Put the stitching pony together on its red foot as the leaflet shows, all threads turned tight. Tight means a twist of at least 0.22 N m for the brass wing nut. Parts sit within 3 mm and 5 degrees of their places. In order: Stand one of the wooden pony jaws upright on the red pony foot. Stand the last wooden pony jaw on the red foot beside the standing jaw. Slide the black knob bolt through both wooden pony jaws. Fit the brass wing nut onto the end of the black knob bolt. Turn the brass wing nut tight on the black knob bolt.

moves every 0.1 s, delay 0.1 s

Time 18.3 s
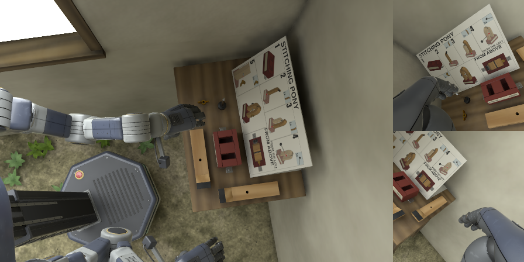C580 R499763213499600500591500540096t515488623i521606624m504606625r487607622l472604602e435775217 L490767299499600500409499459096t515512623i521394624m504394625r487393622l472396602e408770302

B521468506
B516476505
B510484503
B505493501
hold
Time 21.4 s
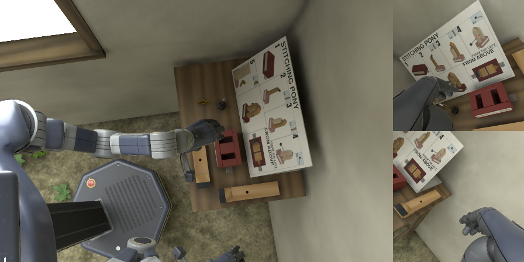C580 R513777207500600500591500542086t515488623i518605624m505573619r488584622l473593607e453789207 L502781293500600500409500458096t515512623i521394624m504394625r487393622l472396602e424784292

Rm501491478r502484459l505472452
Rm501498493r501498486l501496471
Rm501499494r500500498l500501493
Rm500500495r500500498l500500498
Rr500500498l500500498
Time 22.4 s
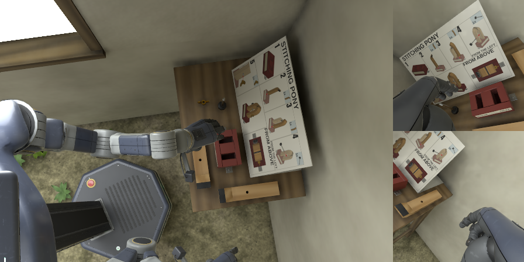C580 R513778207499600500590500544060t515494625i515594626m506544574r490540566l479539560e452789207 L502781293500600500409500458096t515512623i521394624m504394625r487393622l472396602e424784292

R501511514500489500500t500506500
R501514518500486500500t500506501i500492500m500500499r500500499l500500499
R502516521500484499500t500502500i500498500m501500500r500499500
R502517521500483499500t500509500i500494500m500500499r500500499
R502517521500482500500t500499499i500503499m500500501r500500501
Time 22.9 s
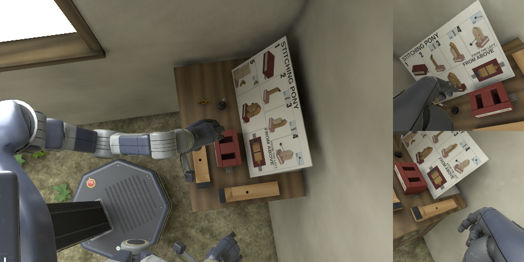C580 R515786217500600500576501565046t515504625i515587626m506544574r490540566l479539559e448790206 L502781293500600500409500458096t515512623i521394624m504394625r487393622l472396602e424784292

R502517521501483500500t500499500i500502500l500500501
R502517521501483499500
R501517521500483499500i500501500
R502517522500483500500
R502516522500483500500r500500499
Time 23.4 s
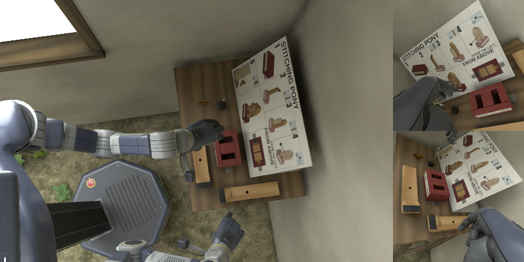C580 R517796228500600500550500587047t515504625i515589625m506544575r490540567l478539560e447791206 L502781293500600500409500458096t515512623i521394624m504394625r487393622l472396602e424784292

R502516521500483500500
R502517521501483499500
R502517521501483499500
R501516521500483500500
R502516521500483500500
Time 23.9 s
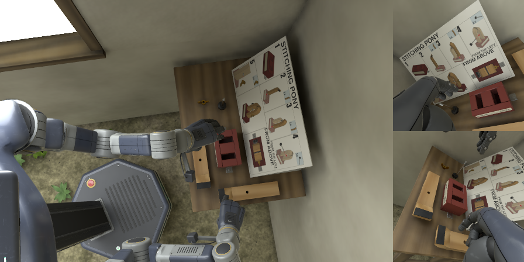C580 R519805240500600500519500598047t515504625i515589625m506544575r490540566l478539560e450790207 L502781293500600500409500458096t515512623i521394624m504394625r487393622l472396602e424784292

R502518520500484500500
R502518519500485499500
R501517515501488499500
R500517511501491500500
R500514506500495500500
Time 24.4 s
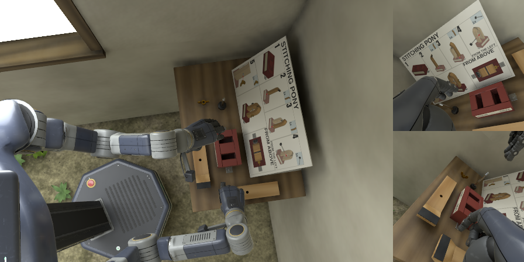C580 R520816250500600500491500600047t515504625i515589625m506544575r490540566l478539560e456788210 L502781293500600500409500458096t515512623i521394624m504394625r487393622l472396602e424784292

R500509503
R499504501500499499500
hold
hold
R499500499
Rt500501499i500496500
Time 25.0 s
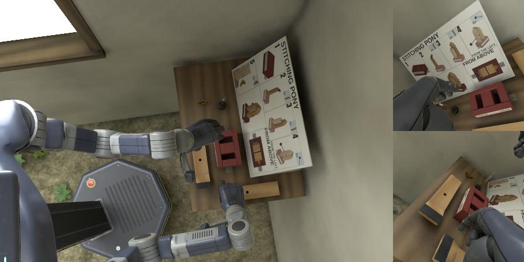C580 R521819252500600500487500599047t515504625i515589625m506544575r490540566l478539560e456788210 L502781293500600500409500458096t515512623i521394624m504394625r487393622l472396602e424784292

R499503500t500503499i500494500
R499508500t500503500
R499514499t500505500i500495500
R500518499t500505500i500495500
R500517499i500495500
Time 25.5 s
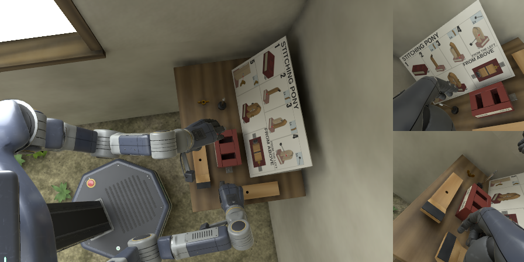C580 R521823252500600500487500599041t515508624i515583625m506544575r490540566l478539560e456788210 L502781293500600500409500458096t515512623i521394624m504394625r487393622l472396602e424784292

R500512499500501500500t500504500i500495500
R499506500t500504500i500495500
R498501500500500500500t500504500i500495500
Rt500504500i500495500
R499499500t500502500i500497500m500500499l501500499
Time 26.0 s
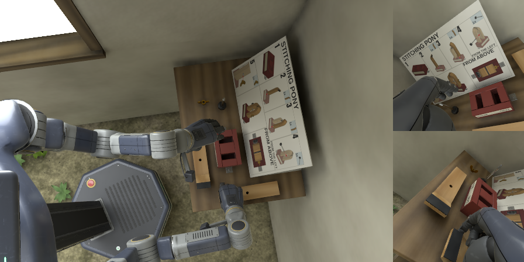C580 R521829251500600500488500599031t515514624i515576625m506544575r490540566l478539560e455788209 L502781293500600500409500458096t515512623i521394624m504394625r487393622l472396602e424784292

Rt501508500i501493499m500500497r500500498l501501498
Rt501513499i501488498r500500497l501500497
Rm500500497r500500497
Rt500514498i501486498m500500497r500500497l500500497
Rm500500497r500500497
Rm500500497r500500497l501501498
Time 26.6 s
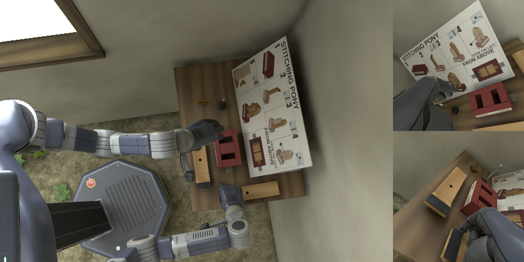C580 R521829251500600500488500599029t515515624i515575625m506544570r490540562l479539556e455788209 L502781293500600500409500458096t515512623i521394624m504394625r487393622l472396602e424784292

Rt501514498m500500497r500500497l501501498
R498499500
Rm500500497r500501497l500500498
hold
Ri502486497m500500497l500500498
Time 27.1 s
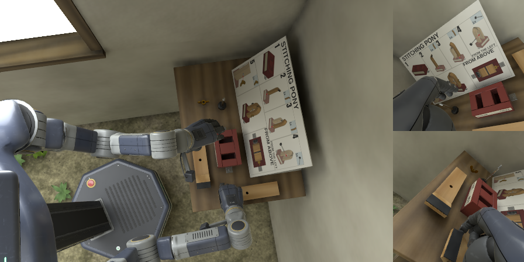C580 R521829251500600500488500599029t515515624i515575626m506544566r491540558l479540553e455788209 L502781293500600500409500458096t515512623i521394624m504394625r487393622l472396602e424784292

hold
R499497500m500501498r499501499l500501499
R499494500
R499490500
R499485500r500502499l500501499
R499478500
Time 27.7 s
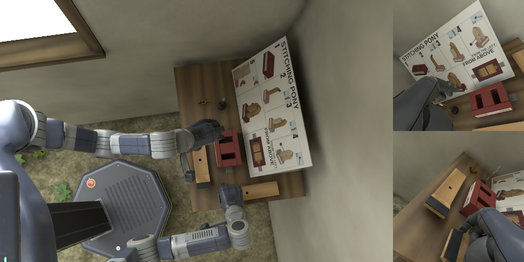C580 R521827251500600500488500599030t515515624i515575625m506545563r490542557l478541551e455788209 L502781293500600500409500458096t515512623i521394624m504394625r487393622l472396602e424784292

R499472500
R499466500
R499462500
R499460500e513493511
R499458500
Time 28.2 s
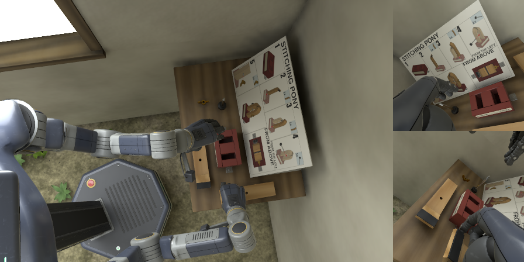C580 R521811251500600500488500599030t515515624i515575625m506545563r490543556l478542551e459787211 L502781293500600500409500458096t515512623i521394624m504394625r487393622l472396602e424784292

R499458500
R499458500
R499460500e522489499
R499464500e525491482
R499471499e524492477
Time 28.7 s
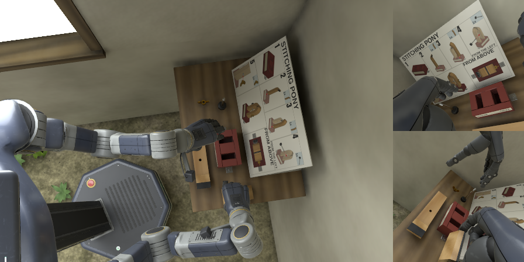C580 R521788251500600500488500599030t515515624i515575625m506545563r490543556l478542551e468781215 L502781293500600500409500458096t515512623i521394624m504394625r487393622l472396602e424784292

R499480499e517493482
R499488500e510495490
Re505498496
hold
hold
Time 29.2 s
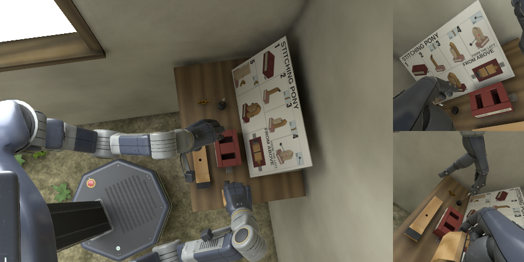C580 R521779251500600500488500599030t515515624i515575625m506545563r490543556l478542551e476779207 L502781293500600500409500458096t515512623i521394624m504394625r487393622l472396602e424784292

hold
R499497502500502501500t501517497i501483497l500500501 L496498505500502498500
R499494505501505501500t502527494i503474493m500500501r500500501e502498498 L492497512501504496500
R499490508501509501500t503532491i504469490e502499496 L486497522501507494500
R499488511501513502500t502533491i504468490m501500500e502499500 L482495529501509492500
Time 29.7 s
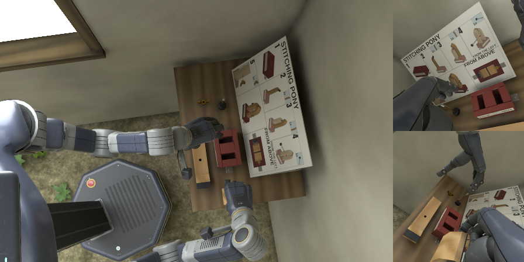C580 R521778252499600501491499600029t515516624i515575625m506545563r490543556l478542551e476778206 L501781295502600500408502461096t515512623i521394624m504394625r487393622l472396602e422785293

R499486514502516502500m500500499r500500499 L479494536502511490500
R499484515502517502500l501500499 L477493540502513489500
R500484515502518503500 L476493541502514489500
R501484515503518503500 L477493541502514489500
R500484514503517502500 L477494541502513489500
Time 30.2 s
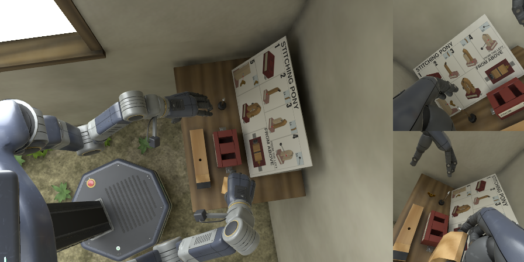C580 R521771259495600504518497598028t515516624i514575625m506545563r490543556l478542551e477777209 L493778313519598501404519480096t515512623i521394624m504394625r487393622l472396602e407790297

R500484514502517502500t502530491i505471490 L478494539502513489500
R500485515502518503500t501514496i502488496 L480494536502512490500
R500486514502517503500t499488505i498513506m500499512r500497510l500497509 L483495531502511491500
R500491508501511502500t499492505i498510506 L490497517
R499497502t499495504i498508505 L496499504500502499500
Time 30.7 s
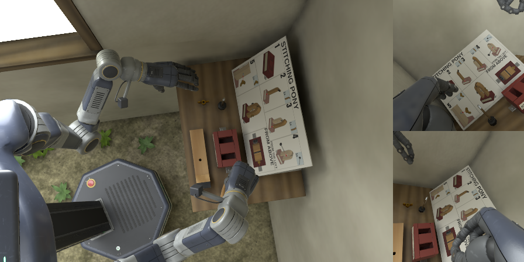C580 R522762268492599511553494585000t516540621i517551621m506544564r490542557l479541552e478775215 L481774337540592496409540506096t515512623i521394624m504394625r487393622l472396602e403791300

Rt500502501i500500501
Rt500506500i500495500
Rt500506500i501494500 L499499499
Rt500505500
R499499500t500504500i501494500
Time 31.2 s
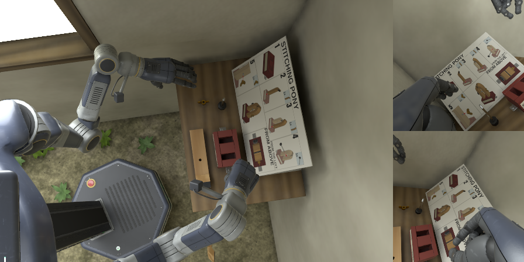C580 R522761269492599512556494583000t515537624i516557626m506544574r490540566l478539559e478775215 L481774338541591496409541507096t515512623i521394624m504394625r487393622l472396602e404791301

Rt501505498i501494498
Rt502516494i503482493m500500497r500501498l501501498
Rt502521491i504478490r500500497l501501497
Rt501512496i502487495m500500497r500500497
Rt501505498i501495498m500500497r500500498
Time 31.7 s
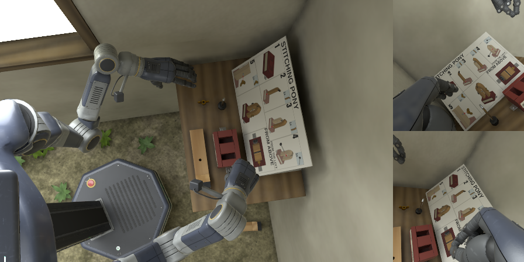C580 R522761269492599512556495583000t515541624i517551625m506544572r490541564l479540558e478775215 L481774338541591496409541507096t515512623i521394624m504394625r487393622l472396602e404791301

R499501499500498500500t501497500i500503501m500500499
R498503499500496500500t500479502i499522503m500500501r500500502l500500501
R496506498500492499500t500470501i498535501m500500504l500499502
R495509498501488499500t500466500i499530500m500500504l500499503
R495512498501485499500i499521498m500500502r500500502l500500502
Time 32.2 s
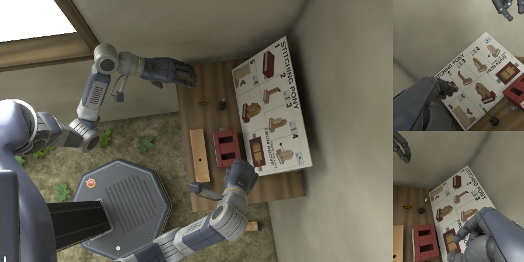C580 R522762269492599511552494586007t515531625i516562628m506544571r490540563l479540557e478775214 L481774338541591496409541507096t515512623i521394624m504394625r487393622l472396602e404791301

R494514498500483499500t500489498m500500501l500500501
R494514497500483499500t500497499
R493514497500483499500
R493514498500482498500
R494513498501482498500i500499499
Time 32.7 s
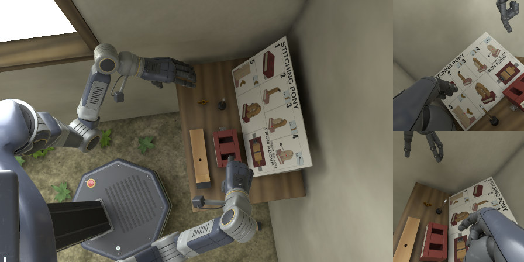C580 R519770268491599509524493597048t515504624i515590626m506544574r490540566l479539559e476777212 L481774338541591496409541507096t515512623i521394624m504394625r487393622l472396602e404791301

R494513498501483499500
R494514498500483499500
R493514498500482499500
R493513498501482499500
R494513497501482498500
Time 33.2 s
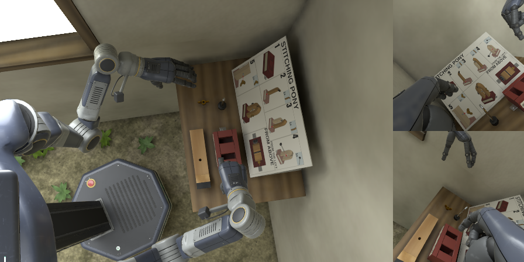C580 R516779267491599506486492599048t515504624i515589625m506544574r490540566l479539559e476778210 L481774338541591496409541507096t515512623i521394624m504394625r487393622l472396602e404791301

R494514497500483498500
R494514498500483499500e507497492
R494513498500482499500e510495489
R494513497500482498500e509495490
R493514498500483498500e508495492
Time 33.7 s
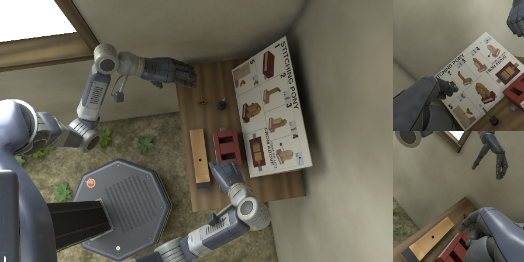C580 R513787266492600504453493588048t515504624i515589625m506544574r490540566l479539559e479776207 L481774338541591496409541507096t515512623i521394624m504394625r487393622l472396602e404791301

R493514498500483499500e509494493
R494513497501482499500e510493493
R494513498501482499500e510492494
R493514498500483499500e509492495
R493514498500483499500e509492496
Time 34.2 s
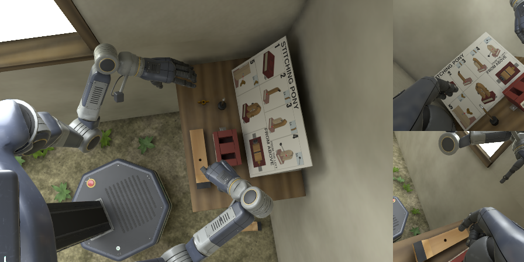C580 R510794265494600502426494567048t515504624i515589625m506544574r490540566l479539559e483773202 L481774338541591496409541507096t515512623i521394624m504394625r487393622l472396602e404791301

R494513498501483498500e510491497
R494513497501482498500e510490498
R493514497500482499500e510490500
R493514498500483499500e509490501
R493513498500483499500e509489502
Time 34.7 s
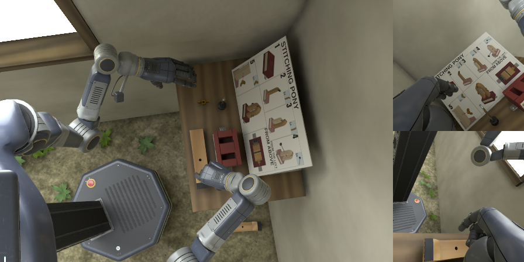C580 R507802264496600501409496541048t515504624i515589625m506544574r490540566l479539559e488769201 L481774338541591496409541507096t515512623i521394624m504394625r487393622l472396602e404791301

R493514498500482499500e509489503
R494514498501482498500e509489504
R494514498501483498500e507490504
R494514497500484499500e505493506
R495516497500487499500e501498507
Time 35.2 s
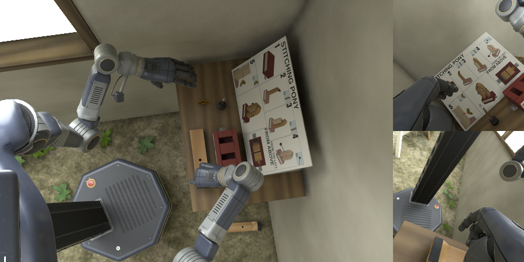C580 R504810264498600500400498508048t515504624i515589625m506544574r490540566l479539559e493763202 L481774338541591496409541507096t515512623i521394624m504394625r487393622l472396602e404790301

R496516499500490499500e499500507
R497513499500494499500
R498510499
R498506499500499500500
hold
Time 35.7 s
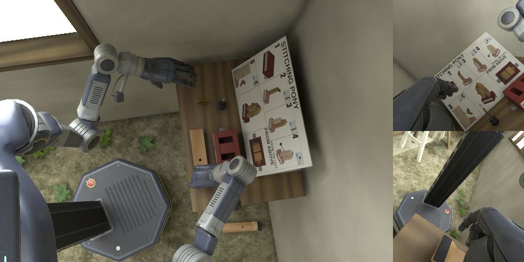C580 R502819263500600500401500488048t515504624i515589625m506544574r490540566l479539559e493763204 L481774338541591496409541507096t515512623i521394624m504394625r487393622l472396602e404791301

hold
R500504500t500504500i500496500
R500509500t500507500i500494500
R499515500i500494500
R500520501t500506500i500494500
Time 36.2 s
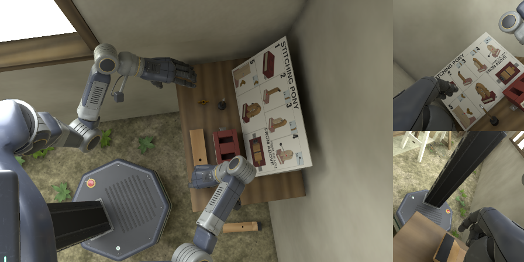C580 R502821263500600500401500488045t515505624i515587625m506544574r490540566l479539559e492764205 L481774338541591496409541507096t515512623i521394624m504394625r487393622l472396602e404791301

R500517501t500505500i500494500
R499511500501500499500i500495500
R499505500t500504500i500495500
Rt500503500i500495500
Rt500504500i500500501
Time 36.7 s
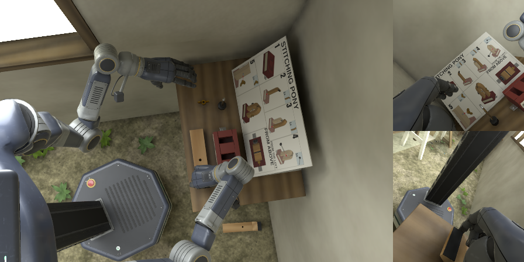C580 R502829264500600500401500488032t515514624i515578625m506544574r490540566l479539559e491765207 L481774338541591496409541507096t515512623i521394624m504394625r487393622l472396602e404791301

Rt500503500i500497500
Rt501508500i501492499m500500498r500500498l500500498
Rt501512499i502486498m500500497r500500497l501500497
Rm500500497
R499497499t501514498i501485497m500500497r500500497l501501497
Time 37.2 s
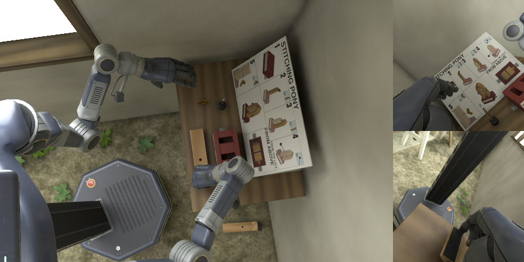C580 R502829264500600500401500488030t515515624i515577625m506544573r490540565l479539559e491765207 L481774338541591496409541507096t515512623i521394624m504394625r487393622l472396602e404791301

R499493499m500500497r500500497
R499487499m500500497l500500498
R500481499m500500497r500500497l500500498
R500474499
R499468499i502487498m500500497r500501497l500501498e508490496
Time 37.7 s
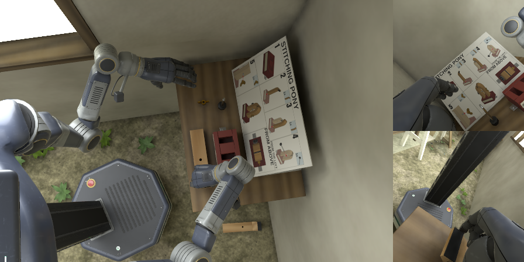C580 R502824264501600500401501488029t515516624i515575625m506544568r491540560l479540554e491764206 L481774338541591496409541507096t515512623i521394624m504394625r487393622l472396602e404791301

R499463499e513483495
R499461499m500500497l500501498e516478494
R499459500r499501499e517474495
R499458499500500501500e517471495
R499458499m500501499r499501499l500501499e516469496
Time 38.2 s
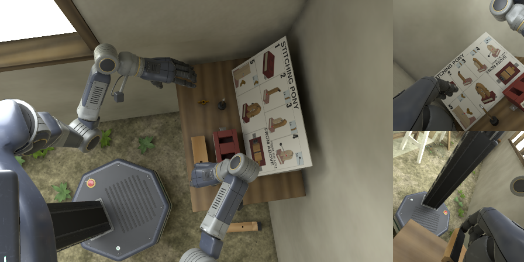C580 R502804264501600500401501488029t515516624i515575625m506544564r490541557l479541552e498755202 L481774338541591496409541507096t515512623i521394624m504394625r487393622l472396602e404791301

R499459499e515467497
R499463499e513466497
R499468500e510469497
R499476500e507476500
R499485499e504485500
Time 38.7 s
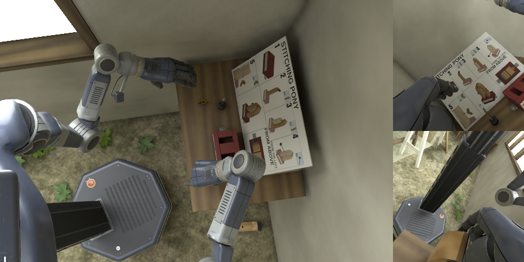C580 R502783264500600500401500488029t515516624i515575625m506545563r490542556l478542551e506737199 L481774338541591496409541507096t515512623i521394624m504394625r487393622l472396602e404791301

R499493499e502492502
hold
hold
R499499499
Rt501518497i501483497r500501500 L499500499
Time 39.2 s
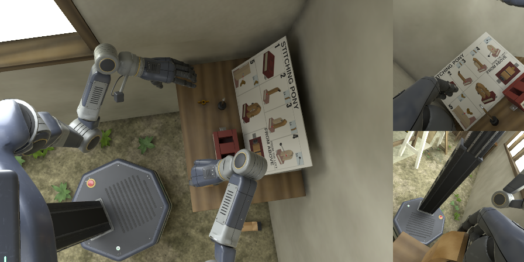C580 R502779264500600500401500488029t515516624i515575625m506545563r490542556l478542551e507733199 L481774338541591496409541507096t515512623i521394624m504394625r487393622l472396602e404791301

R499498501500502500500t502528494i503474493l500500501 L497505497500498501500
R499497502500505500500t503532491i504469490e501495499 L493511494500496503500
R498495503500510501500t503533491i504468490e502491495 L489519491499494505500
R497493504500513502500t503533491i504468490l501500500e501495493 L486527488499492507500
R497492505500515502500e500499492 L483534485499489509500
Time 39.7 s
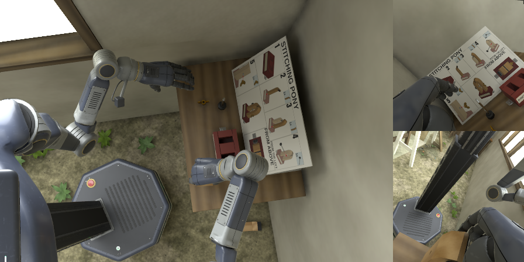C580 R502778265499600500400499496028t515517624i515575625m506545563r490543556l478542552e507731198 L478779336537593497407537502096t515512623i521394624m504394625r487393622l472396602e399792297

R498492506500517502500e500500492 L481538483498488510500
R498492506500518502500e500501491 L480540483498487510500
R497492506500518502500e499503489 L480541483498487510500
R497492506500518502500e499503489 L480541483498488510500
R497492506500518502500 L481540484499488510500
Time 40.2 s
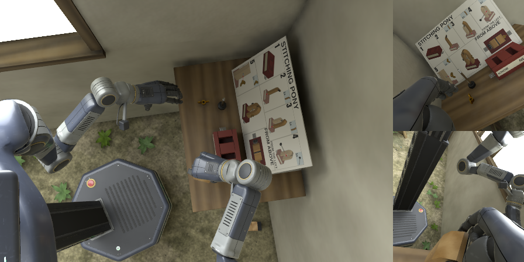C580 R501775268496600500403496525028t515517624i515575625m506545563r490543556l478542551e507731192 L468798329521598501404520481096t515512623i521394624m504394625r487393622l472396602e377791283

R497492506500518502500 L483536486499489510500
R497492506500518502500 L485531488499490508500
R498492507500518502500 L489523491499493506500
R498492507500518502500 L492514493499496504500
R499493506500518502500 L495506497
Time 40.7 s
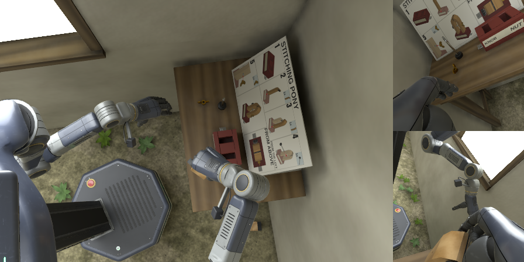C580 R500771272492600502418492557028t515517624i515575625m506545563r490543556l478542551e506733186 L458819321503600501408503461096t515512623i521394624m504394625r487393622l472396602e364787279

R500493506500517502500 L498502499500499500500
R502494506500517502500
R504495506500518502500
R505496506501518502500
R506496506501518502500e499497492
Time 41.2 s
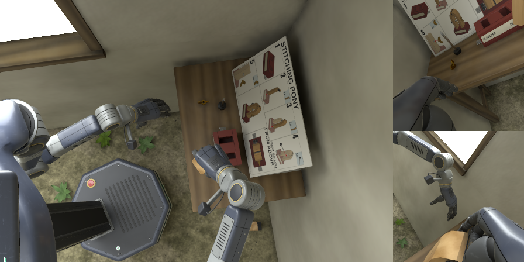C580 R501767276489599505445489583028t515517624i515575625m506545563r490543556l478542551e505734181 L457821320501600500409501458096t515512623i521394624m504394625r487393622l472396602e363787278

R506496506500518502500
R506496506500518502500
R506495506500518502500
R506495506500517502500
R505496506500517502500e501490497
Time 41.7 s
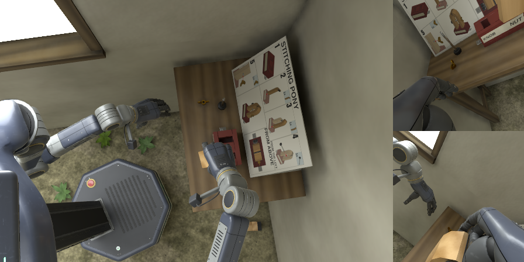C580 R505766279487599509474487596028t515517624i515575625m506545563r490543556l478542551e504732176 L457821320501600500409501458096t515512623i521394624m504394625r487393622l472396602e363787278

R506496506500518502500
R506496506500518502500
R505496506500518502500
R505495507500518502500
R505496507500518502500e502485501
